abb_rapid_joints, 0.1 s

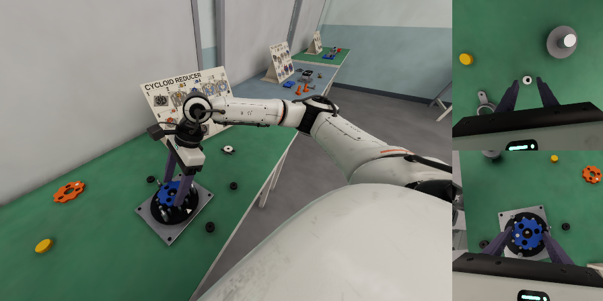R joints 77 44 -75 109 -86 75 -25, 438 -72 74, 2 44 -90, 100 -4 0, 84. L joints 68 77 -69 124 -94 92 -37, 357 334 39, 0 0 -100, -99 -11 0, 49. Torso joints 338. Base. Camera 137 -49 463, 60 -44 -67, -59 -81 0
T_ROB_R: MoveAbsJ [77.0,43.8,-74.9,108.8,-86.1,75.0,-25.2], vmax, fine, tool0;
T_ROB_R: g_MoveTo 84.5;
T_ROB_L: MoveAbsJ [67.7,76.8,-68.5,124.2,-94.1,92.4,-37.3], vmax, fine, tool0;
T_ROB_L: g_MoveTo 48.6;
Set_torso [337.8];
Set_base [0.0,0.0,0.0];

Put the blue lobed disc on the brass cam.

T_ROB_R: MoveAbsJ [76.5,43.8,-75.1,108.6,-86.3,74.7,-26.0], vmax, fine, tool0;
T_ROB_R: g_MoveTo 74.0;
Set_base [-0.2,0.0,0.0];
